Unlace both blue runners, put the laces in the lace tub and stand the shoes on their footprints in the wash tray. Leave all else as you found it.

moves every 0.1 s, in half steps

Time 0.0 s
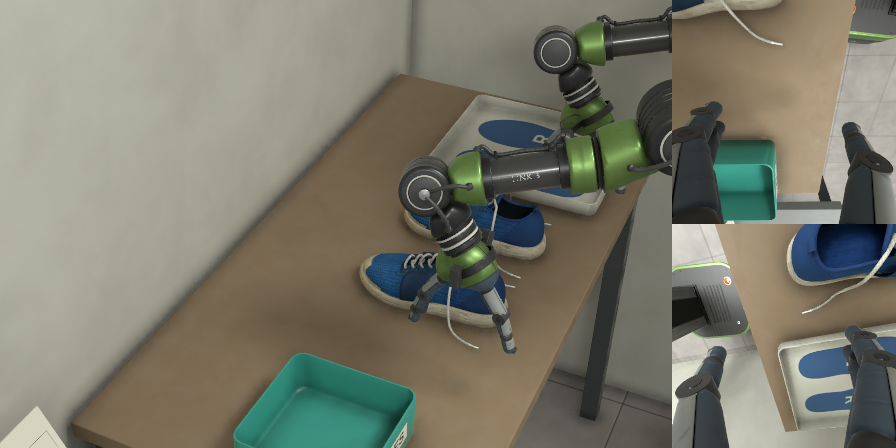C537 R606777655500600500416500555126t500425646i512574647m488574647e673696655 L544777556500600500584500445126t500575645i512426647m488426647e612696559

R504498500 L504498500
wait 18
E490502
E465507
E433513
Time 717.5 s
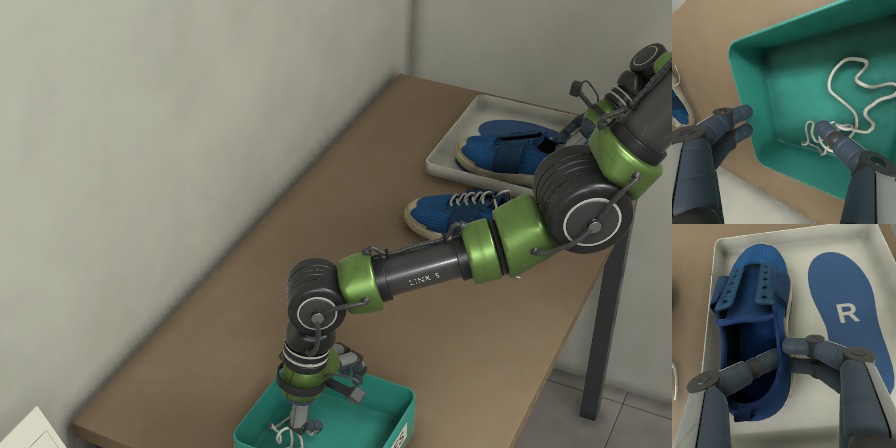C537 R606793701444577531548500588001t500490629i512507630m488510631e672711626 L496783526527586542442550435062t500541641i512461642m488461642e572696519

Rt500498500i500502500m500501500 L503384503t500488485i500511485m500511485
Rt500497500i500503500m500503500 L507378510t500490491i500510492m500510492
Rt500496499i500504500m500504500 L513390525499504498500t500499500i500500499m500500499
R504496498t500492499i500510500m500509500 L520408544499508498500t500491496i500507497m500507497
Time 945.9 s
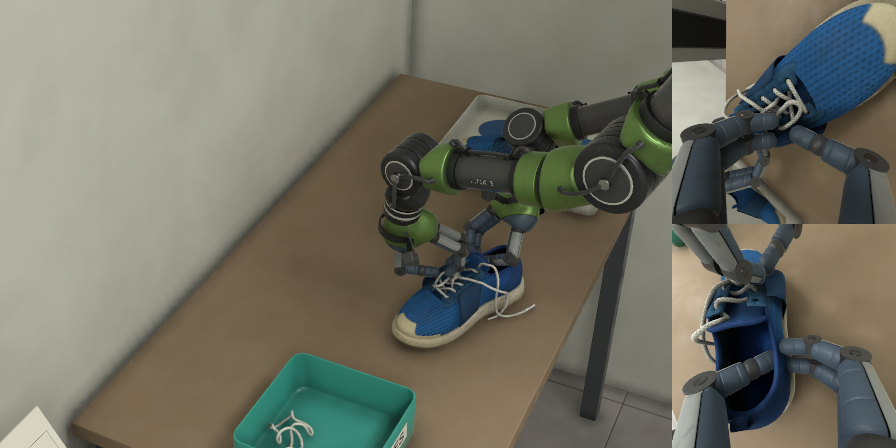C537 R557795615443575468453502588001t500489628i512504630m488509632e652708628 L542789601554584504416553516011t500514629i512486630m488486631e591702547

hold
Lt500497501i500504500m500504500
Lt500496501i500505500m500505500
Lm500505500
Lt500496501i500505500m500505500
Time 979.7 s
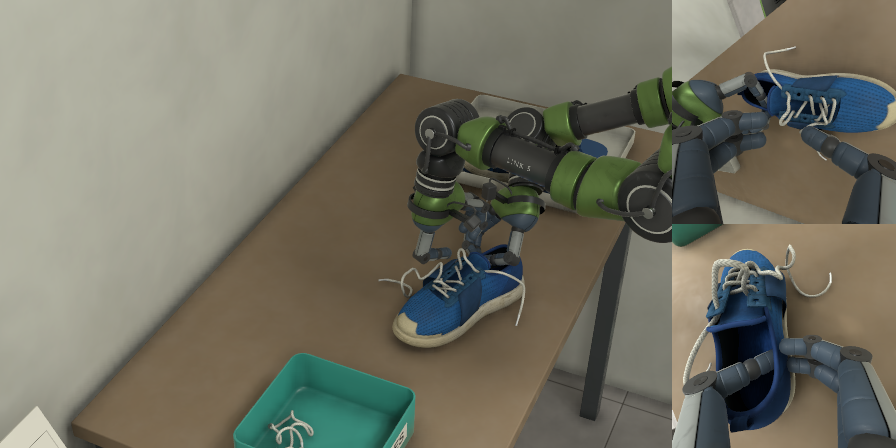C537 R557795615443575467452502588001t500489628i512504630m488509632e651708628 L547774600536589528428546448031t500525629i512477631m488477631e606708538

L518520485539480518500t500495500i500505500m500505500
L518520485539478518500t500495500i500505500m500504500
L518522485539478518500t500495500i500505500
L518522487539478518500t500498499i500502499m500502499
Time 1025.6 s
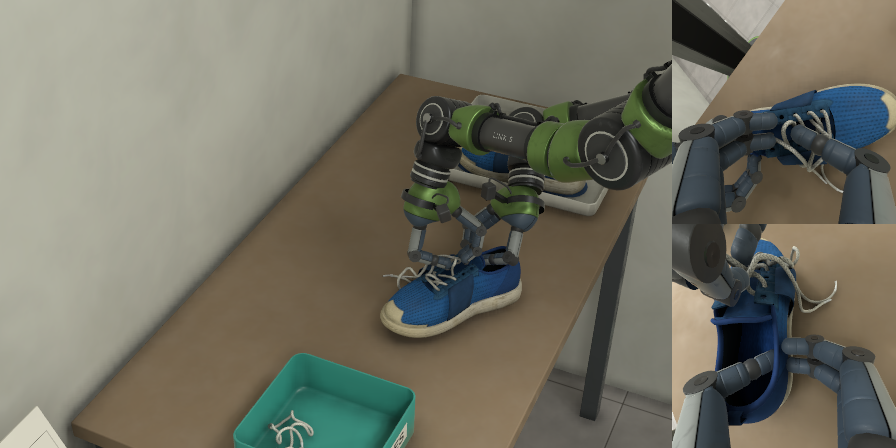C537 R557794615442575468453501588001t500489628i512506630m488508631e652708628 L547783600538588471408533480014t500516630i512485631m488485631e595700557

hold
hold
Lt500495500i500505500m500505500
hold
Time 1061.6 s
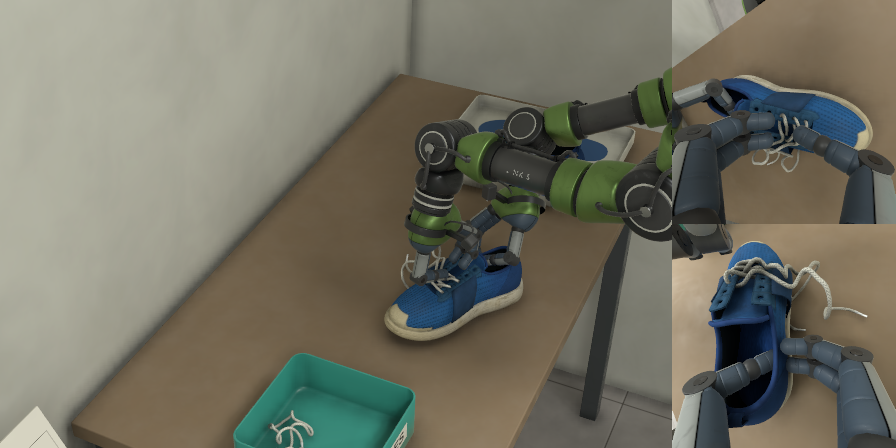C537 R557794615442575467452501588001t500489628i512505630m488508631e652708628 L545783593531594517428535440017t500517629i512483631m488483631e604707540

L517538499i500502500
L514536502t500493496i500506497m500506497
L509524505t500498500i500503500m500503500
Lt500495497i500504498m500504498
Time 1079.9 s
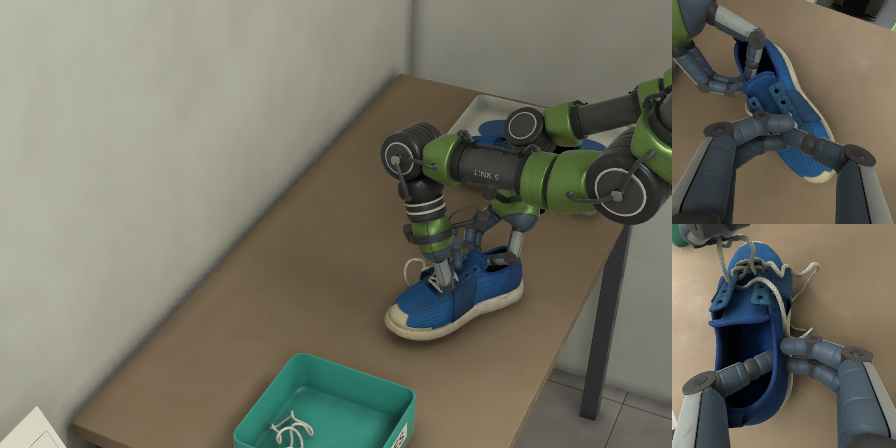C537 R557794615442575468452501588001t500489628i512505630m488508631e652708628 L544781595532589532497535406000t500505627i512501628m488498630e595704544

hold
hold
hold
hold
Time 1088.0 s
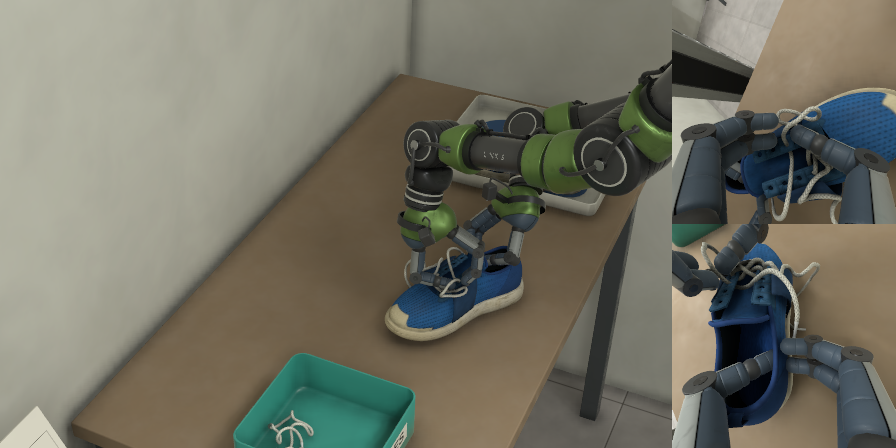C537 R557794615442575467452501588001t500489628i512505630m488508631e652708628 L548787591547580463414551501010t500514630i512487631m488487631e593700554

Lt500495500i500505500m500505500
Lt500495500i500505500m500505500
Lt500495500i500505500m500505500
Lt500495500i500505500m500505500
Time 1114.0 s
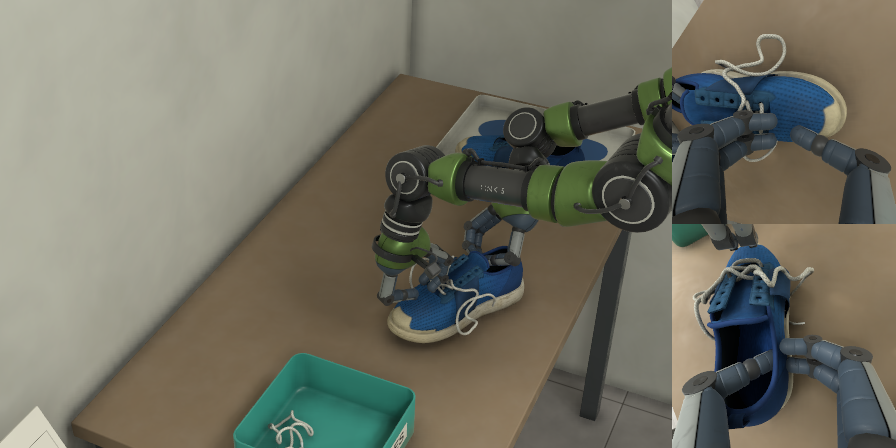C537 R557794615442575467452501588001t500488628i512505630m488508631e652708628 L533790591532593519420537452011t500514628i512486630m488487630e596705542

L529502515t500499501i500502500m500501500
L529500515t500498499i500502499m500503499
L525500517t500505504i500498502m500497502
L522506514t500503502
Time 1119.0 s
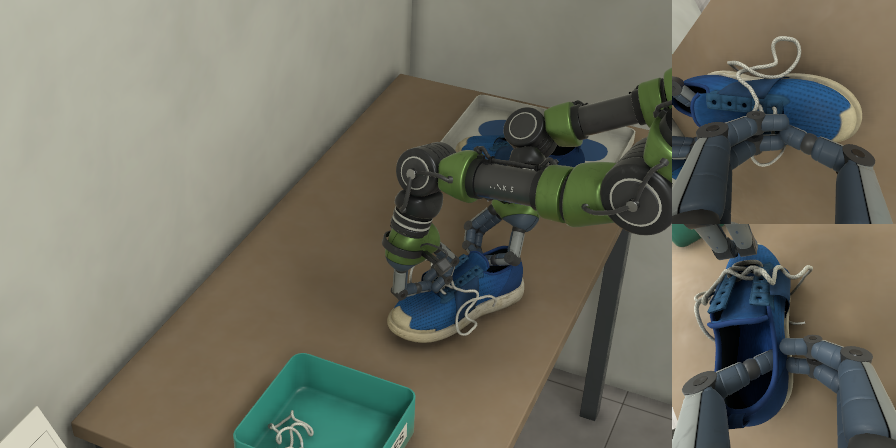C537 R557794615442575467452501588001t500488628i512505630m488508631e652708628 L536789592531593520420537452000t500505628i512496630m488494630e599706541

L497494503526486519500t500510501i500490501m500492501
L497492503530484524500t500509501m500492501
L495490504532484523500
L495492504533484525500m500498500
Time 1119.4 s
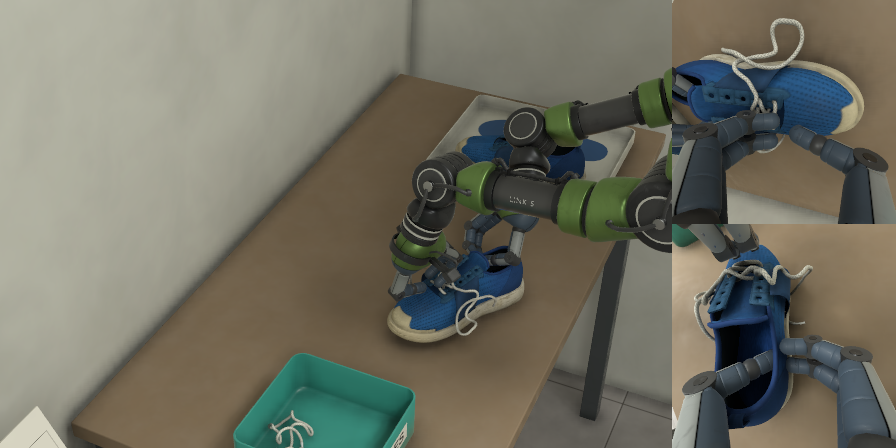C537 R557794615442575467452501588001t500489628i512505630m488508631e652708628 L535788593518591536420535451011t500515629i512487631m488487631e607709534

L495492504532486523500
L498494505531486521500
L504498509525490517500
L509506511518492511500
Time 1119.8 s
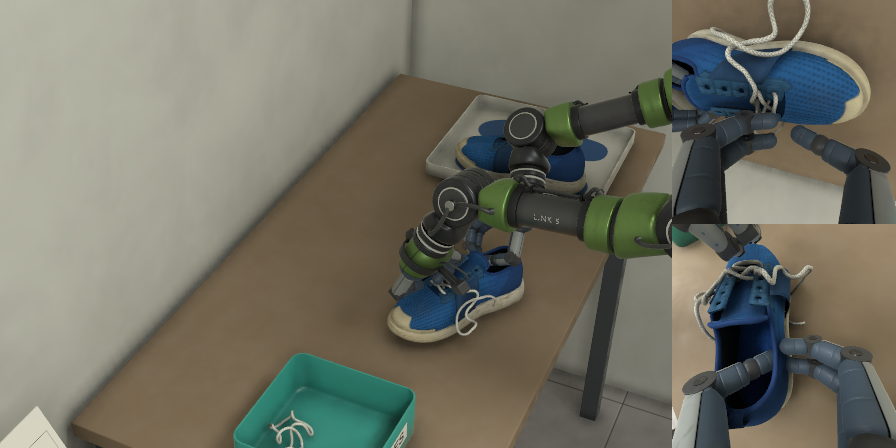C537 R557794615442575467452501588001t500489628i512505630m488508631e652708628 L534787594506586550420534451012t500515629i512486631m488486631e615710529

L512510512
L517514512
L517512512
L516510510
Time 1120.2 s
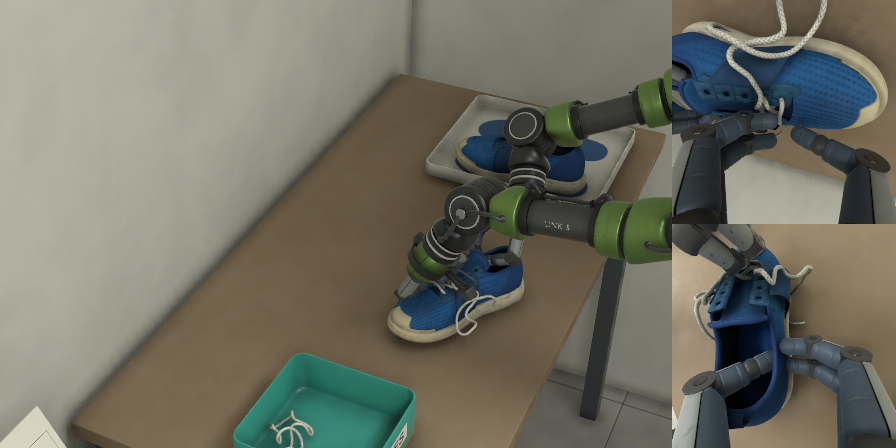C537 R557794615442575467452501588001t500489628i512505630m488508631e652708628 L536789596502583555420534451012t500515629i512486631m488486631e617711528

L511508506
L506508504
L503506501
L499506498
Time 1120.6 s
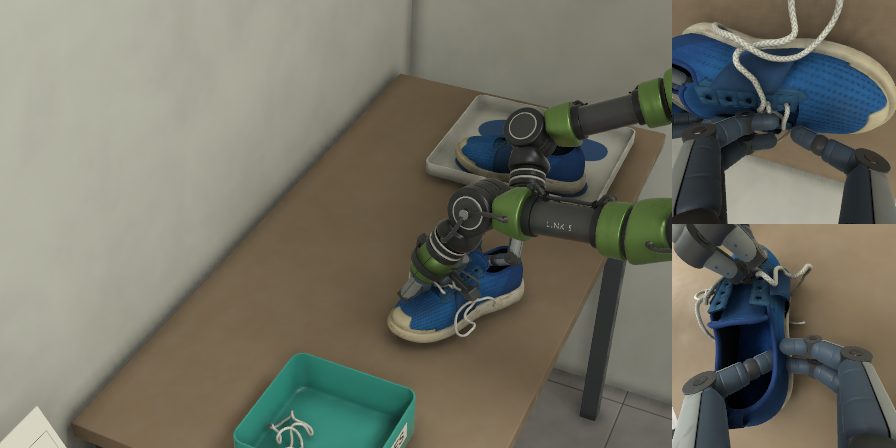C537 R557794615442575467452501588001t500489628i512505630m488508631e652708628 L537790597501583556420534451012t500515629i512487630m488486631e617711528

L497506497
L494508496
L493508494
L492506493t500501502
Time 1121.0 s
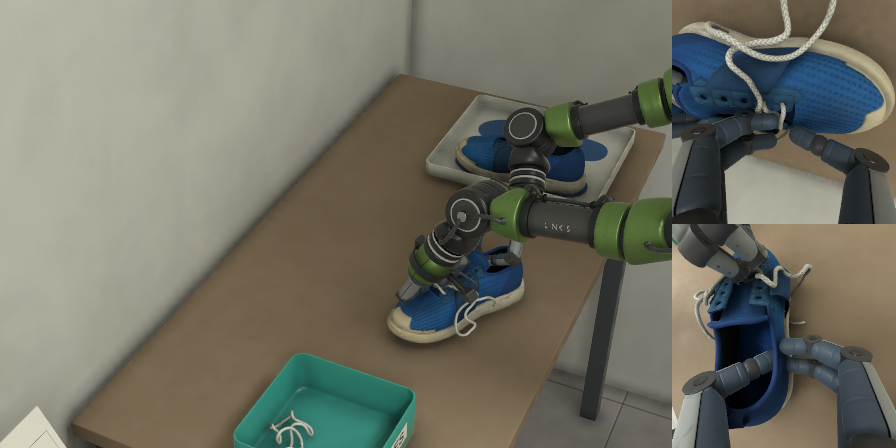C537 R557794615442575467452501588001t500489628i512505630m488508631e651708628 L536791597502583556420534451011t500514628i512486630m488486631e616711528

L492506493t500502502
L490506493
Lt500504502
Lt500504503
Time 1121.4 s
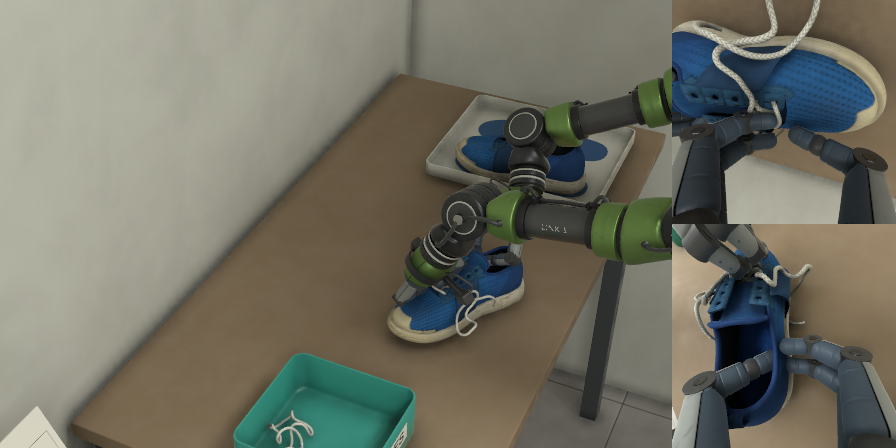C537 R557794615442575467452501588001t500488628i512505630m488508631e651708628 L534791596501583556420534451010t500513628i512485631m488486631e615711528

hold
Lt500505503
Li500501500
Li500502499
Lt500505503
L498504496t500505503
L498504495
L495504494t500506503
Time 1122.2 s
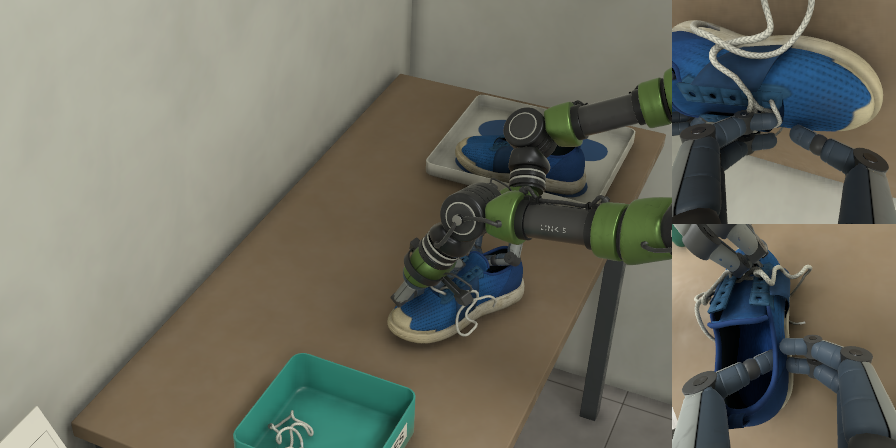C537 R557794615442575467452501588001t500488628i512505630m488508631e651708628 L534791596501583556420534451011t500514629i512486631m488486631e615710528

L495504494i500502499
L495504494t500505502
L492504493
L492502493
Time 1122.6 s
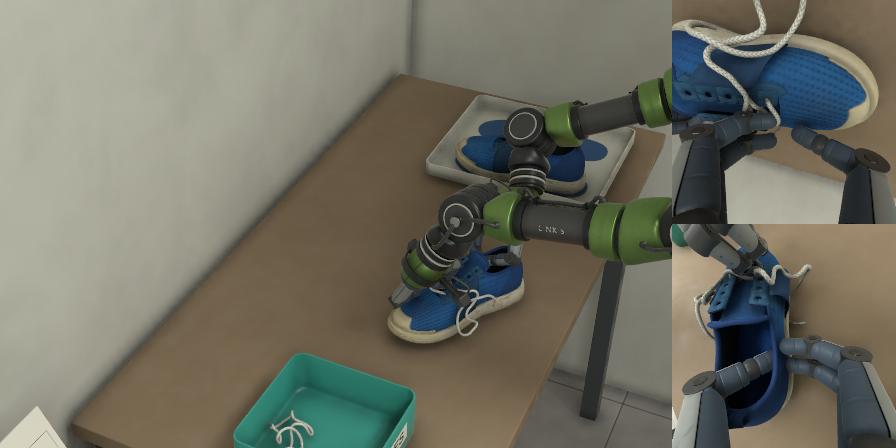C537 R557794615442575467452501588001t500488628i512505630m488508631e651708628 L533791595501583556420534451013t500516630i512485631m488486631e615710529

L492502493
L492502493i500504498
L492502493t500502501i500505497
L490500493i500506497
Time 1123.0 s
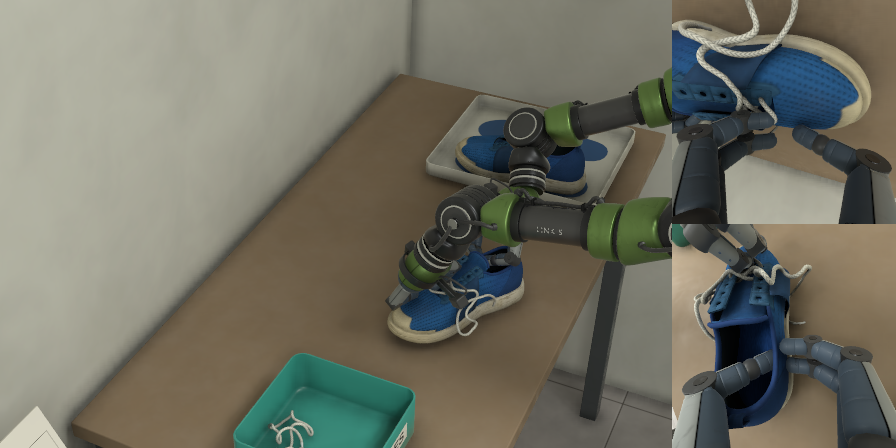C537 R557794615442575467452501588001t500488628i512505630m488508631e651708628 L532791594501583556420534451016t500517630i512482632m488486631e614710529

L490500493i500508496
Lt500501501i500509496
Li500510495
hold
Lt500500501i500512494
Lt500499500i500513493
hold
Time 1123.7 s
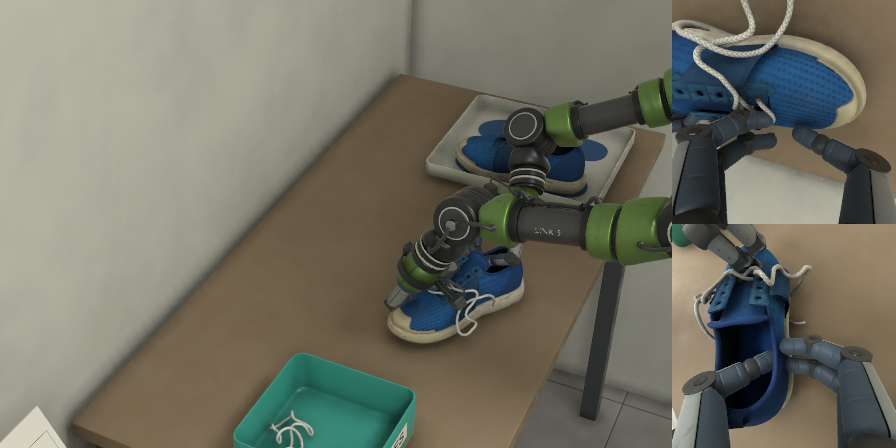C537 R557794615442575467452501588001t500488628i512505630m488508631e651708628 L531791594501583556420534451016t500517631i512481633m488486631e614710529

L495498498497502503500i500514492
L490496498494502507500t500499499i500515491
L488496497491504509500i500516491
L487494495489504509500i500517490
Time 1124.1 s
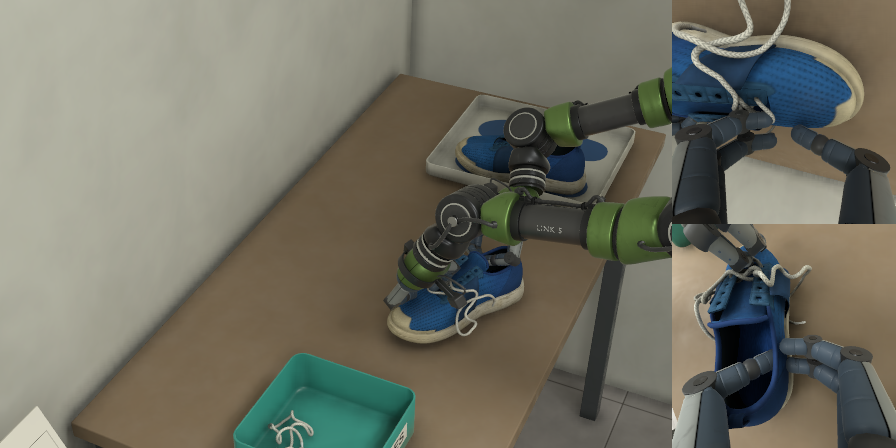C537 R557794615442575468452501588001t500488628i512505630m488508631e651708628 L531791594500585553418530451015t500516630i512481633m488486631e614710529

L484494494489504509500
L483494492487502510500i500519489
L481494491489502509500i500520488
L481492491487502510500i500522487
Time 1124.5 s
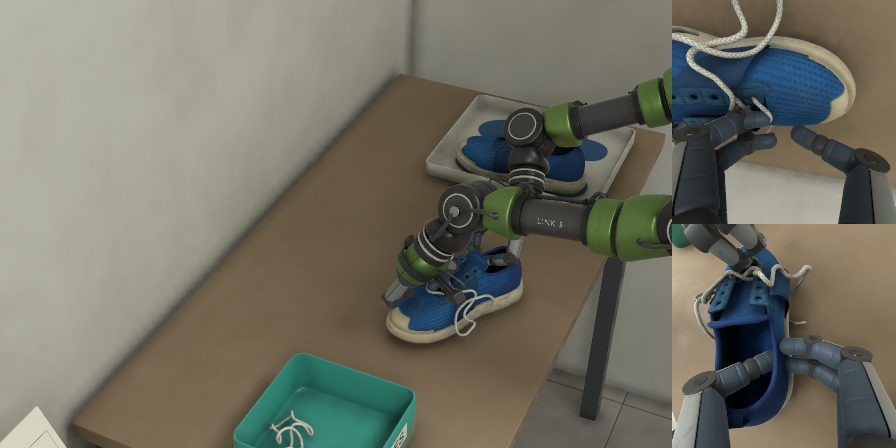C537 R557794615442575468452501588001t500489628i512505630m488508631e651708628 L530791593496588548417524450016t500515630i512478634m488486631e614710529

L482492490486502508500i500524485
L482492490486502508500i500526484
L482492490486502508500i500527482
L482492490489502509500i500529481
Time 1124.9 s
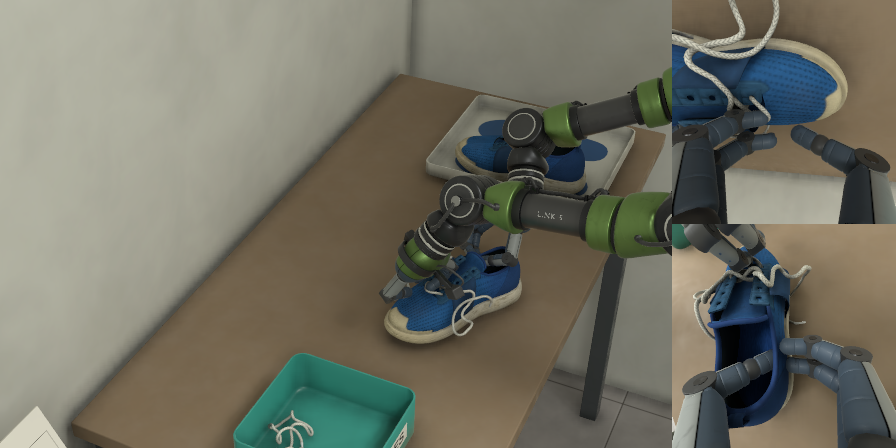C537 R556794615442575468453501588001t500488628i512505630m488508631e651708628 L529790593493591541416517449017t500515630i512476635m488486631e614710530

L482492490491502509500i500531479
Li500532478
Li500533476
Li500531476
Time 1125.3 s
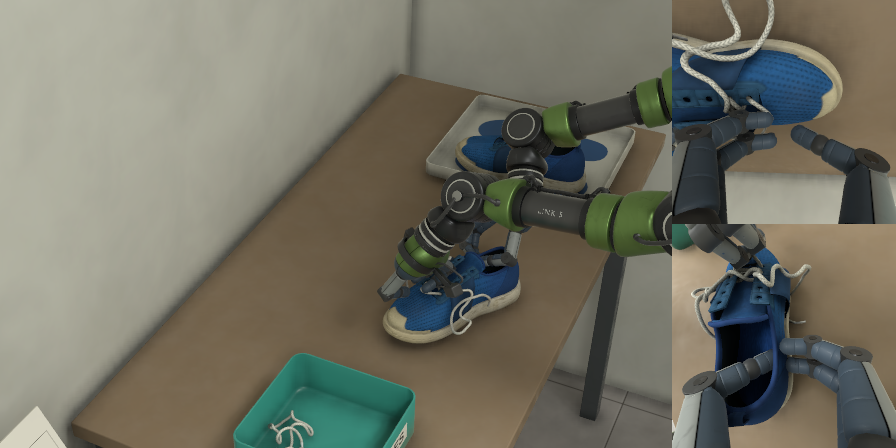C537 R556794615442575468453501588001t500488628i512505630m488508631e651708628 L528790592491592539415513448015t500515630i512481632m488486631e614710530

Li500530477
Li500530477
hold
Li500529477
L490494493t500507500i500522480m500493500
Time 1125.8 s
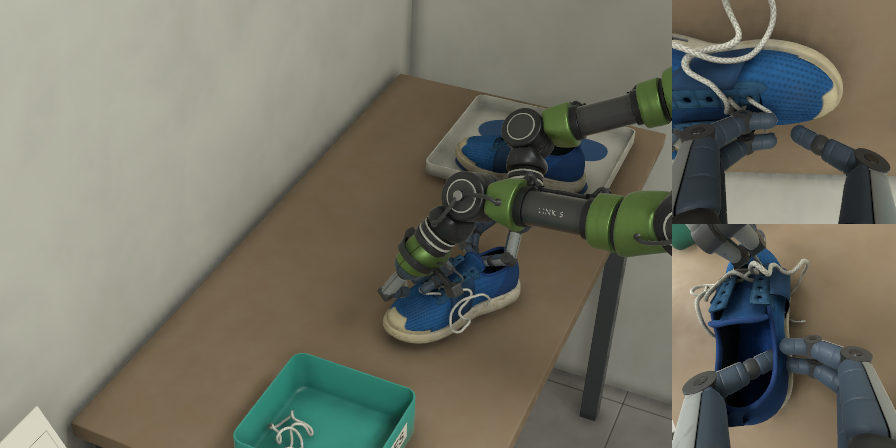C537 R556794615442575468453501588001t500488628i512505630m488508631e651708628 L528790592491592539415513448013t500515630i512485631m488486631e614710530

L497494497t500511500i500517482m500489500
L502494499i500514483
L508494503500502500500i500512486
L511494504i500510489
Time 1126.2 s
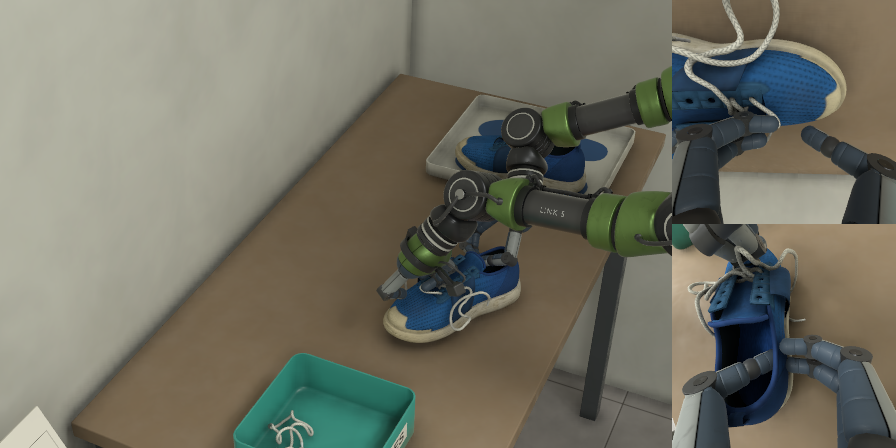C537 R556794615442575467452501588001t500488628i512505630m488508631e651708628 L529790593490592538415513448028t500526630i512487625m488476631e614710530

L513494505i500507492
L511490506i500504495
L505476502i500502498
L499462498498502496500i500499500
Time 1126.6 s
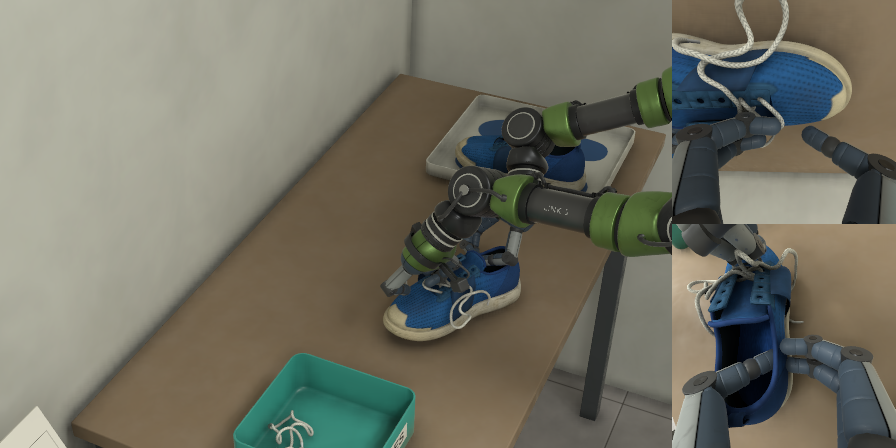C537 R556794615442575467452501588001t500488628i512505630m488508631e651708628 L531788594491592539415513449028t500526630i512488622m488475631e615710529

L492454497496502491500i500497502
L488454499494504483500i500495503
L489462505490508472500i500490507
L492470512487510462500i500490507
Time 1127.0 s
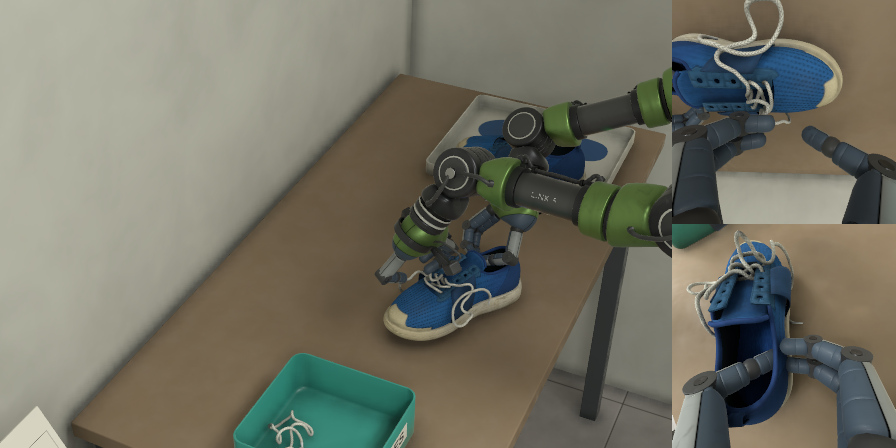C537 R556794615442575468452501588001t500488628i512505630m488508631e651708628 L529782594501594535415520450031t500526630i512481627m488475631e613710531

L495476518484512455500i500492505
L497478519483512453500
L497478519483514453500
L498480516486512458500
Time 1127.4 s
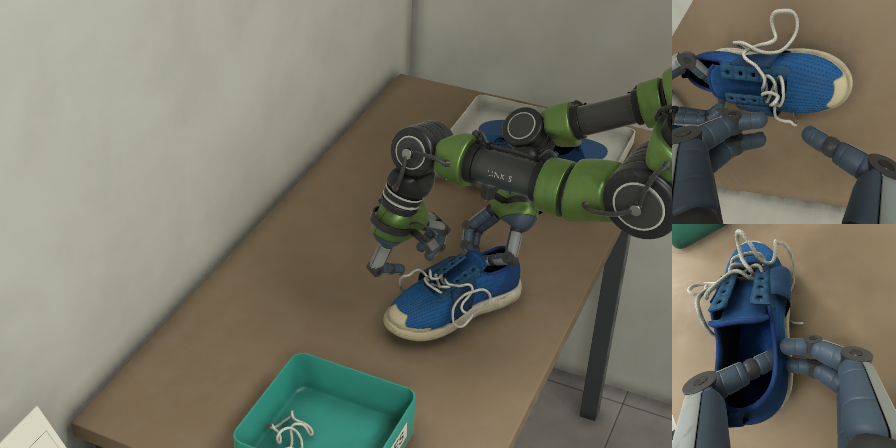C537 R556794615442575468453501588001t500488628i512505630m488508631e651708628 L529779596524593527419534453034t500526630i512476631m488475631e600706540

L500484511489508470500
hold
hold
hold
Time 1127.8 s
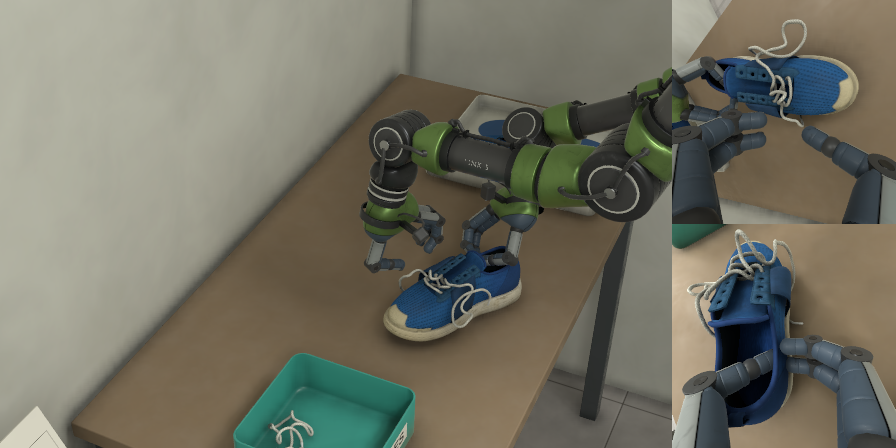C537 R556794615442575468453501588001t500488628i512505630m488508631e652708628 L529777597537590522422543454034t500526630i512475631m488475631e592703544

hold
L492524486502492505500t500497500i500503500m500503500
L481546473503486512500t500489500i500511500m500511500
L478562466503482516500t500495498i500503499m500503499
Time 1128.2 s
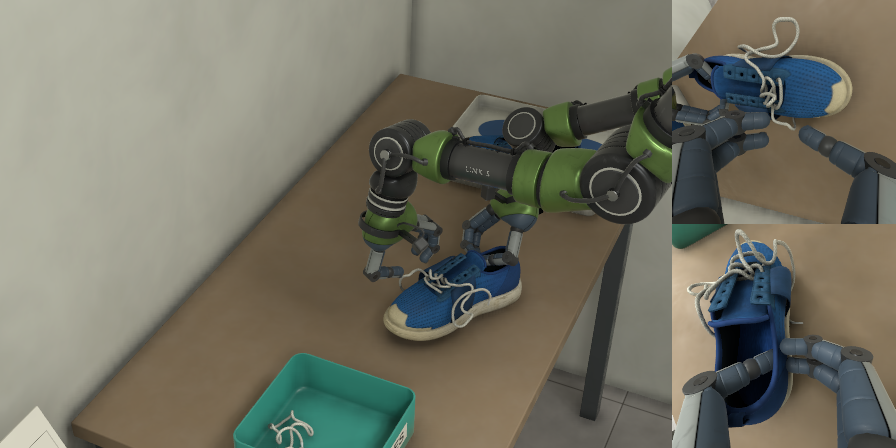C537 R556794615442575468453501588001t500488628i512505630m488508631e652708628 L528780595534591523423542452028t500523630i512478631m488478631e593703544

L482562469503482516500t500498500i500502500m500503500
L494550483503486512500t500499499i500501499m500501499
L510534498501490508500t500491497i500507498m500507498
L523516512t500497500i500503500m500503500
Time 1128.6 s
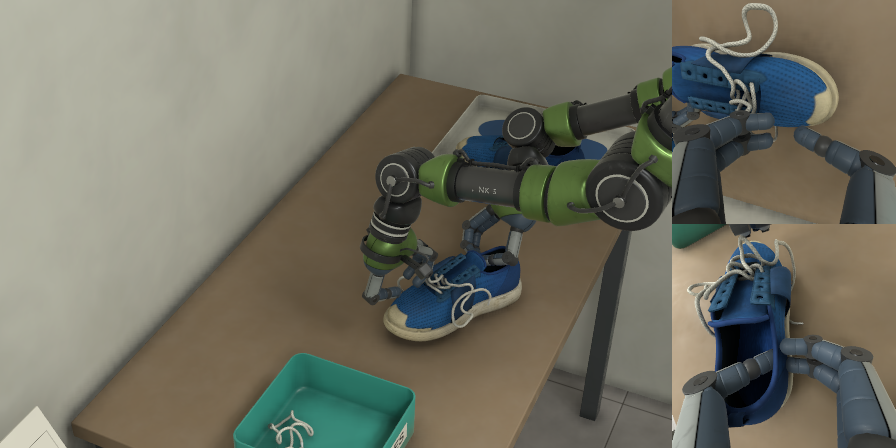C537 R556794615442575468453501588001t500488628i512505630m488508631e652708628 L526789592526593528424537446019t500518628i512482630m488482630e594704542

L530502517t500500501i500500501m500501500
L531496521t500495498i500504499m500505499
L531494521t500499501i500502501m500502501
L529498520t500495498i500504499m500504499
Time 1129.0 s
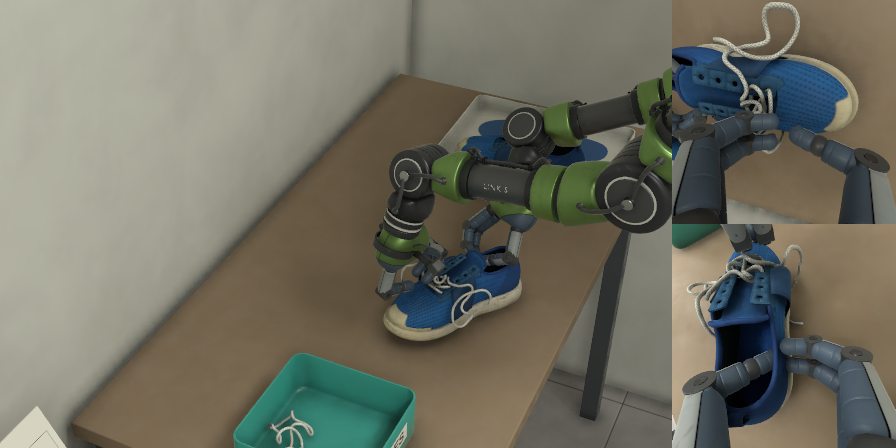C537 R556794615442575468453501588001t500488628i512505630m488508631e652708628 L531789595525593527424536445010t500514628i512487630m488487630e597705541

L523500518t500502502i500499501m500499501
L520506515i500499501
L516512510
L511510506
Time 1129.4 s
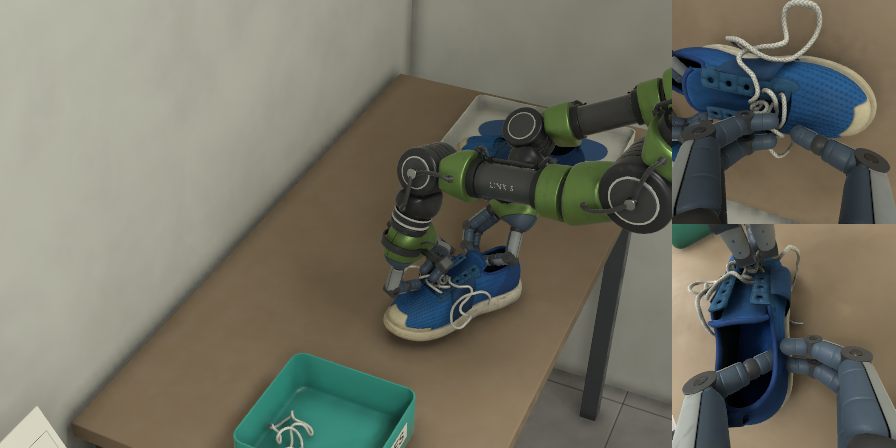C537 R556794615442575468453501588001t500488628i512505630m488508631e651708628 L534790597525593527424536445012t500515629i512486630m488486630e599706542

hold
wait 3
Lt500496500i500504500m500504500
Lt500495500i500505500m500505500
hold
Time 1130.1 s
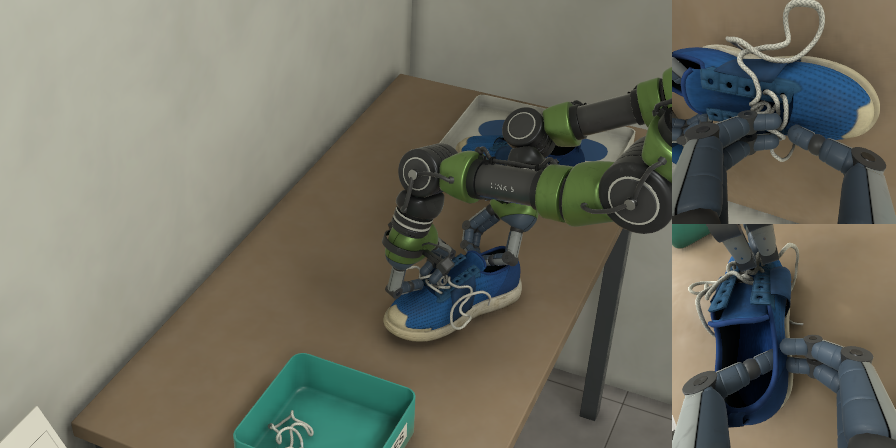C537 R556794615442575468453501588001t500488628i512505630m488508631e651708628 L534791597525593528424536445005t500512629i512490630m488489630e599706542

L503500501t500495500i500505500m500505500
Lt500496500i500505500m500505500
Lt500496500i500505500m500505500
Lt500495500i500505500m500505500
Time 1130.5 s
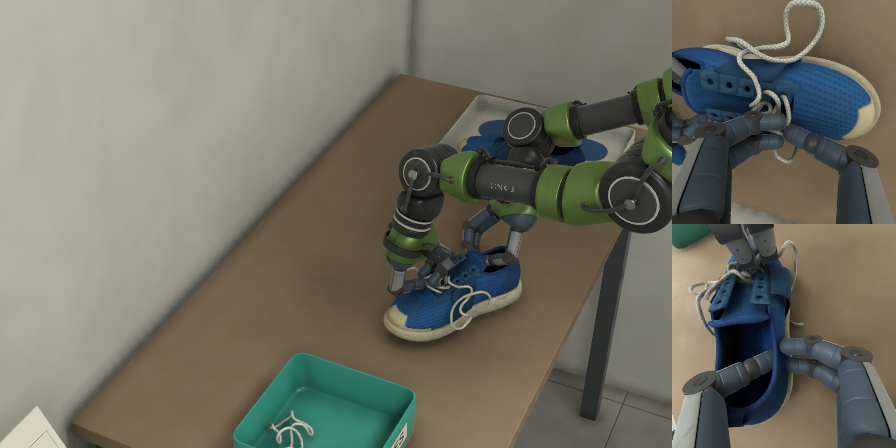C537 R556794615442575468453501588001t500488628i512505630m488508631e651708628 L534791597525593528424536445000t500508629i512494631m488493631e599706542

Li500505500m500505500
Lt500499500i500506500m500506500
Lt500496497i500504497m500504497
Lt500489492i500509494m500509494
Lt500483487i500513490m500513490
L500498500t500484488m500512492
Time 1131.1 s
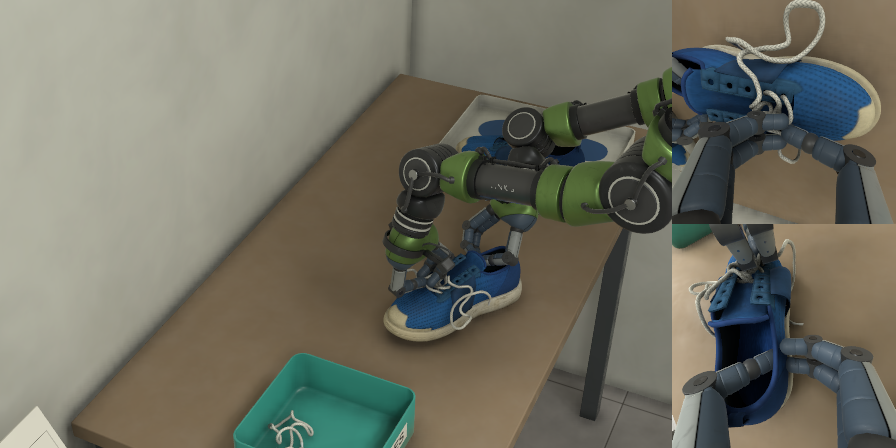C537 R556794615442575468453501588001t500488628i512505630m488508631e651708628 L534791598525593528424536445000t500505629i512496631m488497630e599706542

L500496500
hold
L502496499499500498500
L502496499497502497500t500485489m500512492
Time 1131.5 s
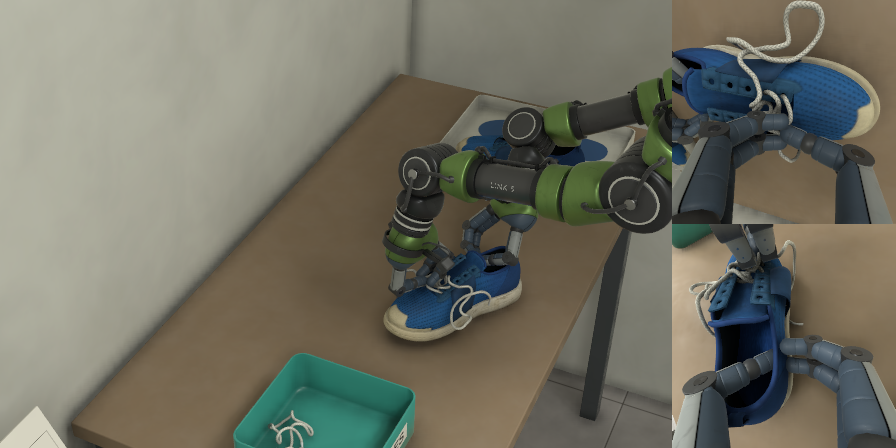C537 R556794615442575468453501588001t500488628i512505630m488508631e651708628 L534791597525593527425536445000t500505628i512496631m488497630e599706542

L502494499494502496500
L502492499494504496500t500485488i500514491
L502490499493504494500
L501490497490504493500t500485488m500513492
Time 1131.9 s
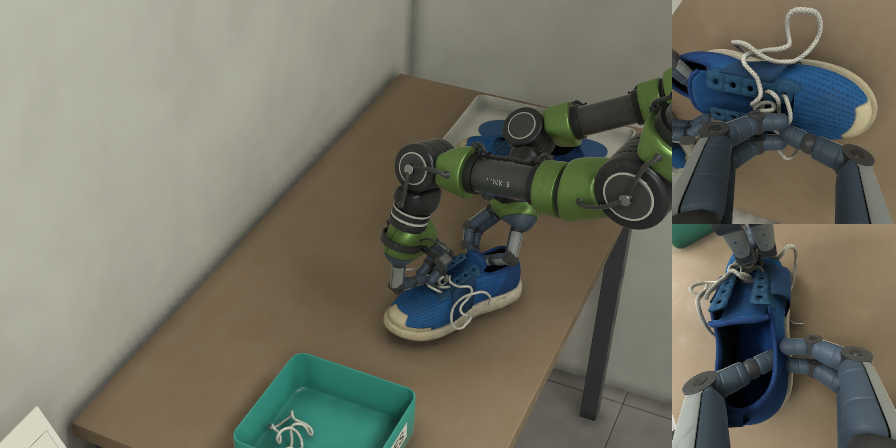C537 R556794615442575468453501588001t500488628i512505630m488508631e652708628 L534790597527593524424536446000t500505628i512496631m488497630e598705543

L503488497490506492500
L502486495488506492500
L502486495488506492500
L503486492487506491500
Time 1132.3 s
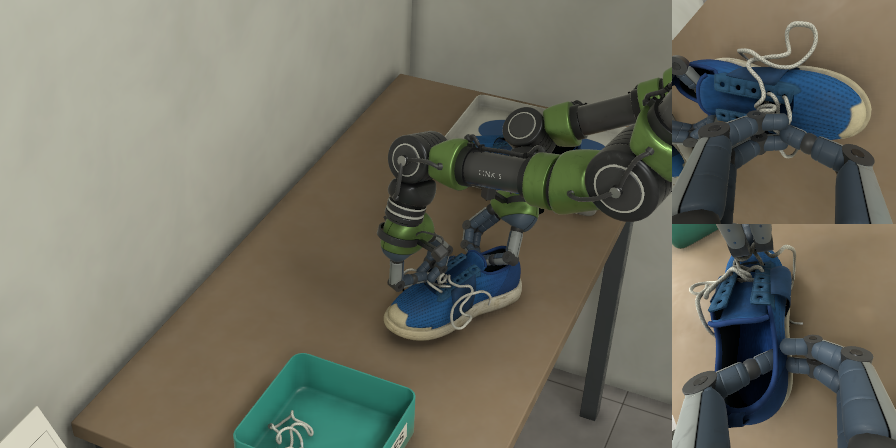C537 R556794615442575468452501588001t500488628i512505629m488508631e652708628 L534788596532593518424536446000t500505628i512496631m488498630e595704545

L505486491487506491500
L505486491487506491500
Lm500511492
hold
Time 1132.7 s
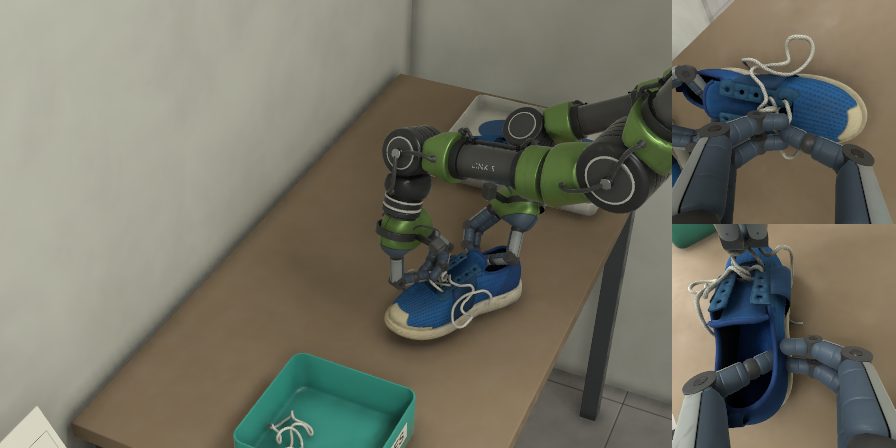C537 R557794615442574467452501588001t500488628i512505629m488508631e652708628 L535786595537592510425536445000t500504628i512496631m488498630e592702548

L500494496497502499500
L501496497
hold
hold
L503496497497500499500
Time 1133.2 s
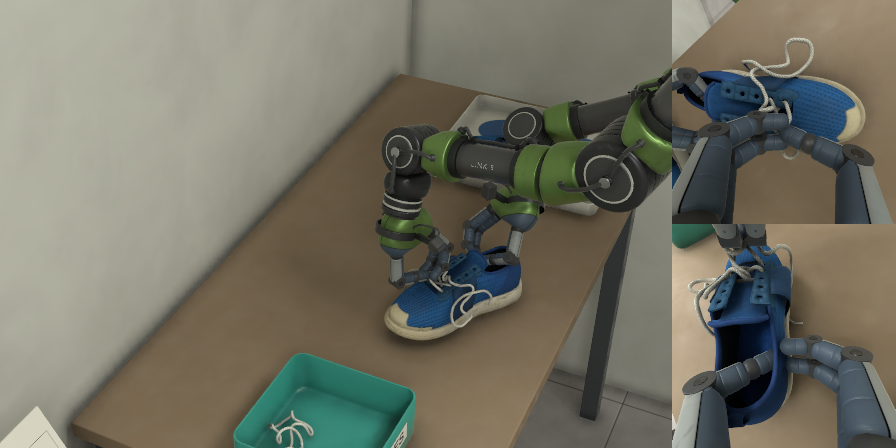C537 R557794615442574467452501588001t500488628i512505629m488508631e652708628 L535786595538592509424536446000t500504628i512496631m488498630e592702548

L505494496
L507492492495500498500
L509490491495502498500
L510490489495502498500
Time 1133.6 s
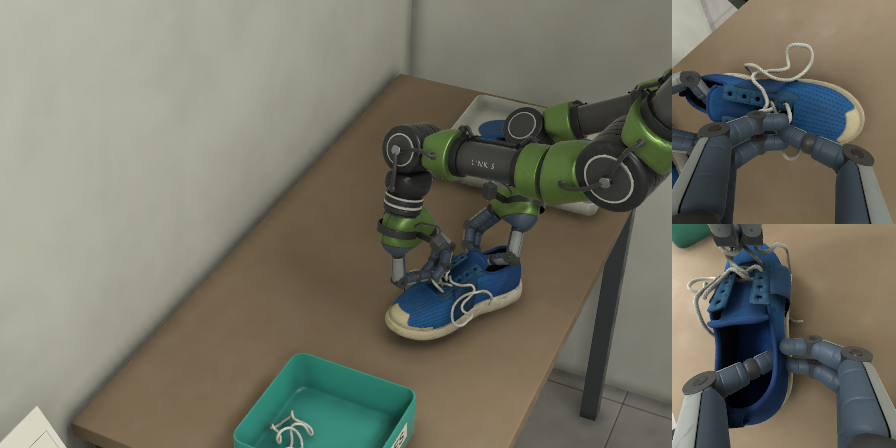C537 R557794615442574467452501588001t500488628i512505629m488508631e652708628 L536786594538592507425536445000t500504628i512496631m488498630e592702548

L509490487494502496500
L509492485494502496500
L507492486494502496500
hold
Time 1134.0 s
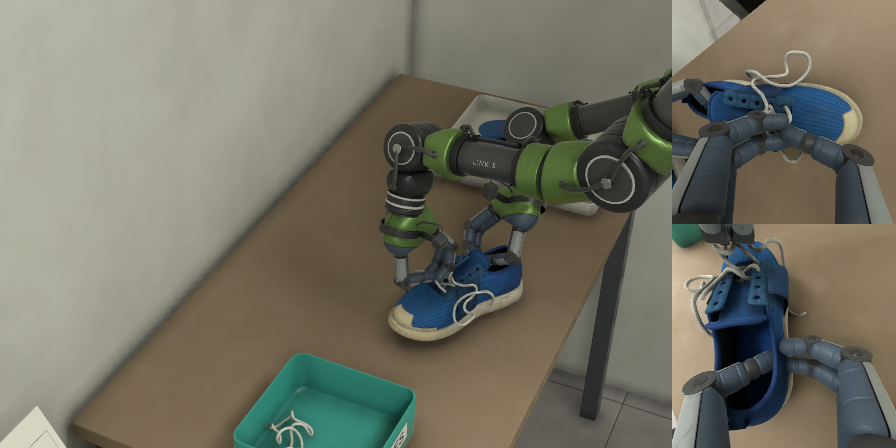C537 R557794615442574467451501587001t500488628i512505629m488508631e652708628 L537785592540591503425535445000t500504628i512496631m488498630e593702548

hold
L503496497
hold
hold
hold
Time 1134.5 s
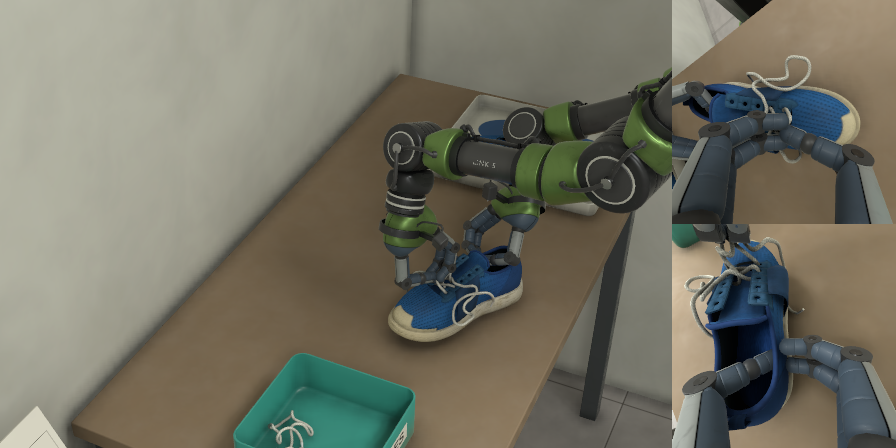C537 R557794615442575467451501587001t500488628i512505629m488508631e652708628 L538784592541591503425535445000t500504628i512496631m488498630e593702548

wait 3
Li500513491
Lt500494494i500504495m500502496
Lt500510499i500489499m500489499
Lt500516501i500480500m500483501
Lt500523503i500481500m500476502
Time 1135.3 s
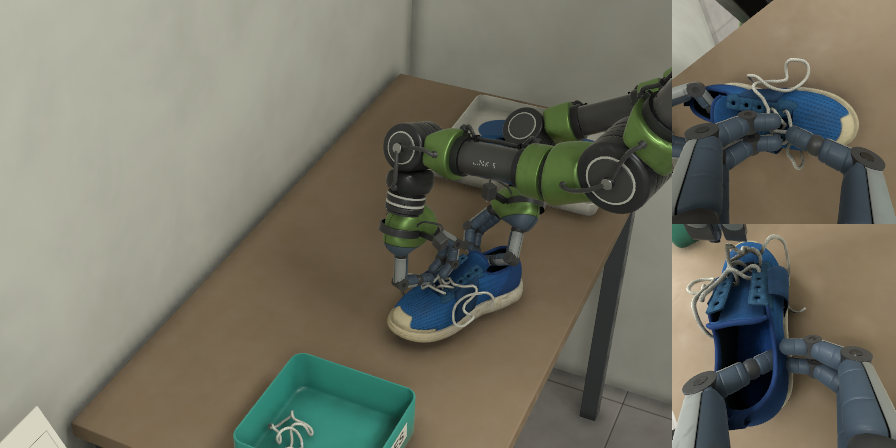C537 R557794615442575468452501588001t500488628i512505629m488508631e652708628 L538784591541591503425535445011t500514628i512485631m488488630e593702548

L501500502i500486501m500481502
L501500502t500509501m500490501
Lm500497500
Li500499500
L503500503
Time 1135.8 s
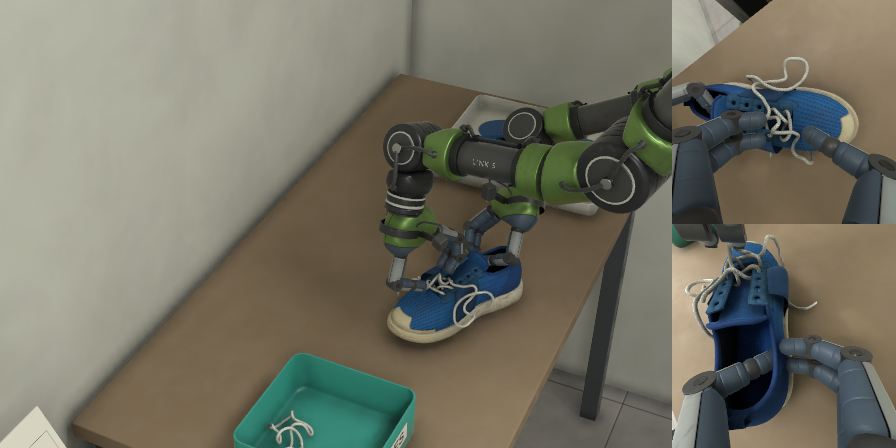C537 R557794615442575468452501588001t500488628i512505629m488508631e652708628 L538784591541591503425535445034t500526630i512475631m488475631e593702548

L504496505
L504482509
L500466511503500501500
L489458514510500502500
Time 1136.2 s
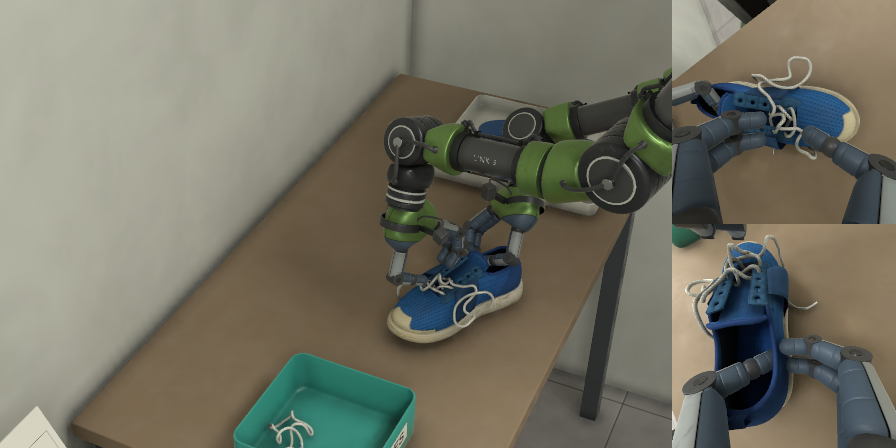C537 R557794615442575468452501588001t500488628i512505629m488508631e652708628 L538781593540591503425535445034t500526630i512475631m488475631e593702548

L478460514518498505500
L466470517530498508500
L464482516535498510500
L473490512528498509500
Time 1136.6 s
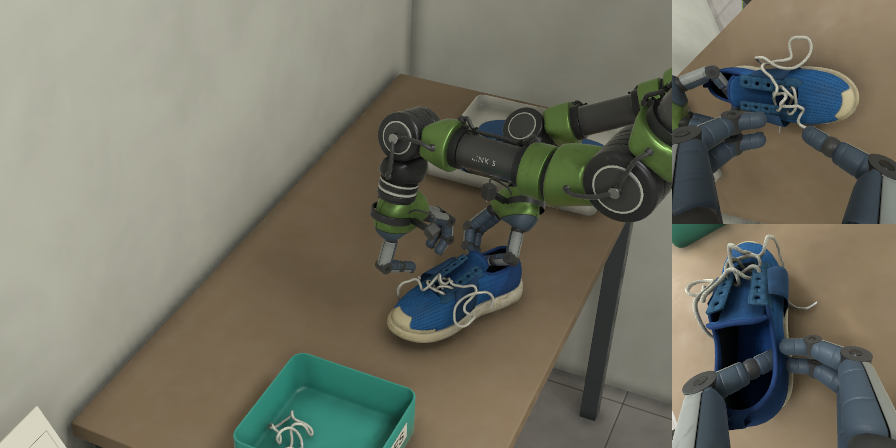C537 R557794615442575468452501588001t500488628i512505629m488508631e652708628 L533777595537592515424540449034t500526630i512475631m488475631e594704545

hold
hold
hold
L501498502
hold
